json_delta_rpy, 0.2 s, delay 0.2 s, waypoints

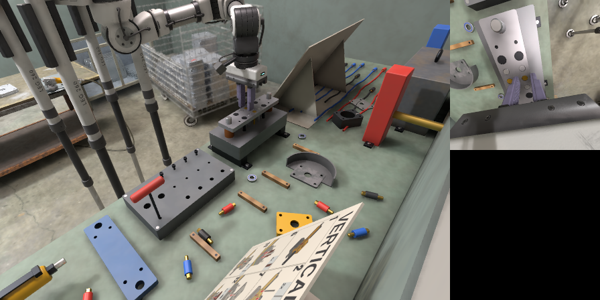R 679 16 979, 1 0 -100, -97 25 -1, 23. Base. Camera 966 -596 1343, -41 67 -62, 87 48 -5

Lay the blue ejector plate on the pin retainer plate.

{"arm": {"position": {"x": -12.5, "y": -36.8, "z": 33.6}, "rotation": {"roll": 0.7, "pitch": 0.0, "yaw": 0.0}, "grip": 0.55}, "base": {"forward": 0.6, "left": 0.0, "turn_left": 0.0}}
